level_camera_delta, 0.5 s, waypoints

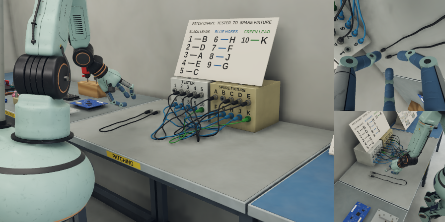R -168 311 1379, 54 75 37, -82 38 43, 35, tips 0 -26 147, 22 13 147, -22 13 147. Base. Camera 415, -1 26 97, 100 4 0

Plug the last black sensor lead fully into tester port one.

R524501524479449468501t500500500i500500500m500500499 B500500500
